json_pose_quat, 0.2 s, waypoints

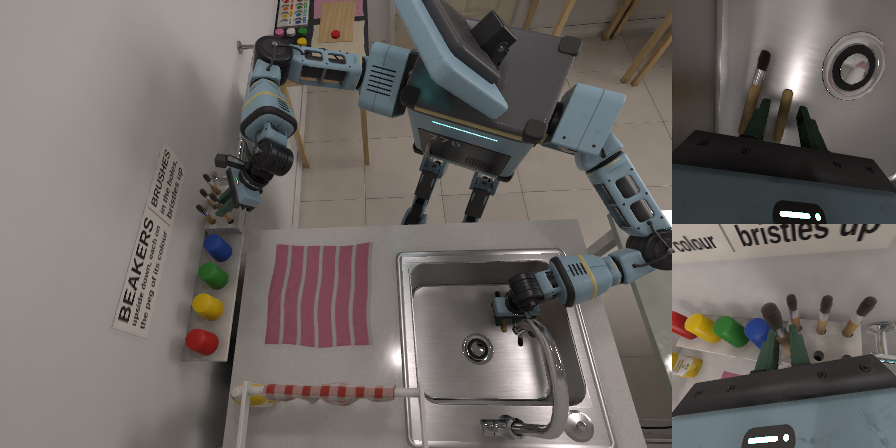R 604 -468 1185, 59 -57 -57, -70 -72 -1, 15. L 444 308 775, 16 9 -98, 44 -90 -1, 38. Base. Camera 837 79 1975, -35 -29 -89, -46 88 -11
{"right": {"position": [0.604, -0.468, 1.185], "rotation": [0.171, 0.820, -0.334, 0.431], "gripper": 0.015}, "left": {"position": [0.444, 0.308, 0.775], "rotation": [0.025, -0.970, -0.226, -0.088], "gripper": 0.038}, "base": [0.000, 0.000, 0.000]}

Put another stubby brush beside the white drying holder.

{"right": {"position": [0.605, -0.468, 1.184], "gripper": 0.013}, "left": {"position": [0.441, 0.311, 0.761], "rotation": [0.025, -0.970, -0.228, -0.084]}}
